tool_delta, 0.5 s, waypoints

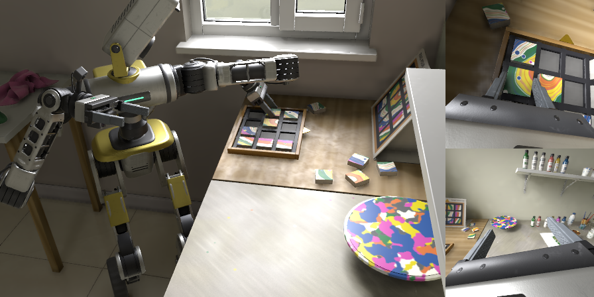R -245 545 962, 94 7 -34, -31 -31 -90, 110. L 144 910 1598, 60 79 -14, -23 0 -97, 53. Base. Camera 946, -3 56 83, 100 6 0

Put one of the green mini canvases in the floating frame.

R500500500 L497500504500500500515 B500500500
